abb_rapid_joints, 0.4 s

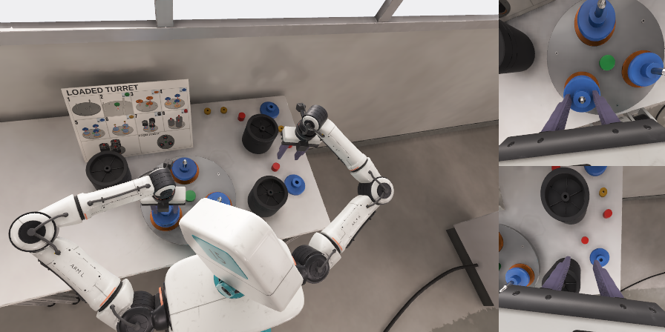R joints 116 61 -96 97 -75 106 -128, 440 -345 203, 0 0 -100, -25 -97 0, 57. L joints 117 38 -103 121 110 -83 67, 355 126 126, 0 0 -100, -21 -98 0, 53. Torso joints 330. Base. Camera 32 146 1196, 35 -30 -89, -28 -94 20
T_ROB_R: MoveAbsJ [116.3,61.2,-95.7,97.2,-75.1,105.7,-128.4], vmax, fine, tool0;
T_ROB_R: g_MoveTo 56.5;
T_ROB_L: MoveAbsJ [116.6,37.9,-103.1,120.8,109.9,-82.7,67.3], vmax, fine, tool0;
T_ROB_L: g_MoveTo 53.2;
Set_torso [330.2];
Set_base [0.0,0.0,0.0];

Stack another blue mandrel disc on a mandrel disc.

T_ROB_R: MoveAbsJ [115.8,62.5,-95.8,98.2,-75.6,105.2,-128.7], vmax, fine, tool0;
T_ROB_L: MoveAbsJ [117.5,38.3,-102.3,120.6,111.1,-83.8,66.8], vmax, fine, tool0;
T_ROB_L: g_MoveTo 57.0;
Set_base [0.3,0.0,0.0];
